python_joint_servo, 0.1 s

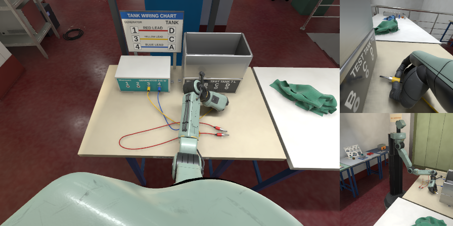R joints -32 27 78 -43 -88 110, 714 217 3, 46 15 -87, 29 -96 -1, 0, tips 23 40 128, 26 68 130, 8 52 78, -13 50 69. Torso joints 591. Base. Head 39 55. Camera 87 46 741, 45 37 -82, 63 -78 0
arm.servo_j([-0.557, 0.479, 1.357, -0.745, -1.543, 1.917])
arm.gripper.move(0.000)
arm.move_thumb(0.023, 0.040, 0.128)
arm.move_index(0.026, 0.068, 0.130)
arm.move_middle(0.008, 0.052, 0.078)
arm.move_ring(-0.013, 0.050, 0.069)
torso.move(0.591)
base.move(0.000, 0.000, 0.000)
head.move(0.682, 0.952)

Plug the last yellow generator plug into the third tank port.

arm.servo_j([-0.541, 0.456, 1.447, -0.708, -1.551, 1.820])
arm.move_thumb(0.024, 0.047, 0.125)
arm.move_index(0.026, 0.061, 0.127)
arm.move_middle(0.008, 0.053, 0.076)
arm.move_ring(-0.013, 0.051, 0.067)
